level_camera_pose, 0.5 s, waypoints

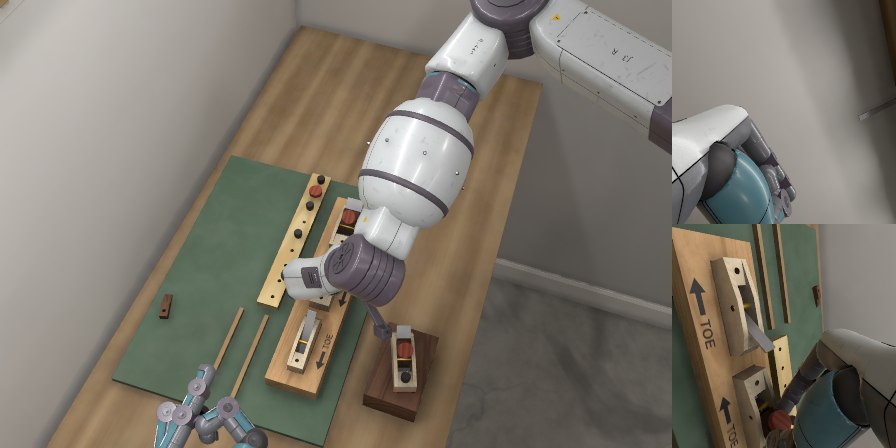R -9 1034 643, 22 72 66, -96 29 0, 10, tips 22 35 153, 24 76 155, 9 56 79. L -130 699 294, 4 -18 98, 100 0 -4, 0, tips 29 -54 100, 26 -60 154, 8 -54 93. Base. Camera 1130, 1 81 58, 100 -1 0
R498758411522572566404529500010t500500500i500500500m500500500 L467675324504482598600500496000t500500500i500500500m500500500 B500500500

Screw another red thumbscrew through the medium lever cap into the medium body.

R497759410522572566404529500000t501513497i502486496
